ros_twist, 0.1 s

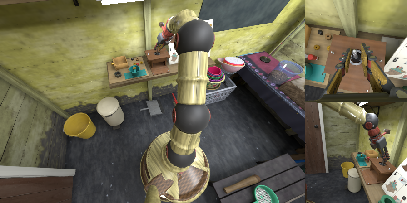R 729 -374 939, 57 -5 -82, -10 -100 -1, 26. Base. Camera 35 148 1485, 44 -30 -84, -56 -83 0

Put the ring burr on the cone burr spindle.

twist: {linear: {x: -0.076, y: 0.006, z: 0.016}, angular: {x: 0.00, y: 0.00, z: 0.00}}
gripper: {position: 0.026}
cmd_vel: {linear: {x: 0.000, y: 0.000}, angular: {z: 0.00}}
